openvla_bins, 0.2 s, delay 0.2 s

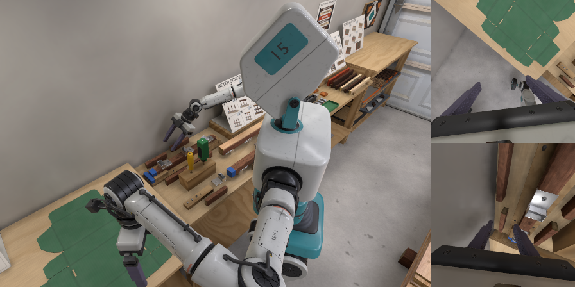R -249 3 1426, -57 75 34, 66 66 -36, 60. L -179 290 687, 0 77 64, -2 -64 77, 128. Base. Camera 1020, -1 -77 -64

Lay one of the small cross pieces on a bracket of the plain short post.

114 147 137 128 128 128 69 128 128 128 128 128 128 255 128 128 128
